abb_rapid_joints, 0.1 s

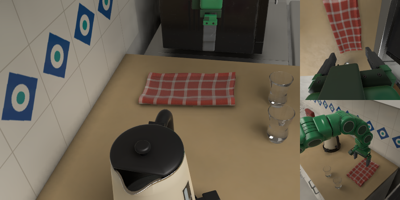R joints -57 11 18 12 -29 30 -18, 638 334 175, 2 3 -100, 79 -62 0, 94. Camera 10 804 616, 71 -32 -63, -48 -87 -10
MoveAbsJ [-56.7,10.9,18.3,12.3,-29.4,29.9,-18.1], vmax, fine, tool0;
g_MoveTo 93.9;

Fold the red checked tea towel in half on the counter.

MoveAbsJ [-56.4,10.7,18.0,12.7,-29.5,30.4,-17.5], vmax, fine, tool0;
g_MoveTo 94.0;
